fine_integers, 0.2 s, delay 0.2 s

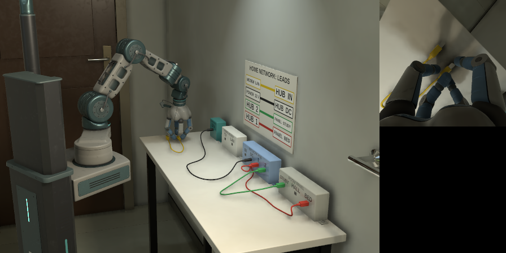R 589 59 23, 9 11 -99, 79 -61 0, 17, tips 0 -20 157, 47 0 157, 0 16 157, 12 0 137. Base. Camera -939 -1351 666, 72 63 -28, 66 -75 0
58941,5851,2310,-27565,-13524,-1954,1720,0,-1993,15711,4744,0,15730,0,1628,15716,1169,0,13723,0,0,0

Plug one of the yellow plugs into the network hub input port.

58184,6446,2704,-27562,-13522,-1939,1724,0,-2000,15710,4764,0,15730,0,1615,15717,1130,0,13691,22,0,6
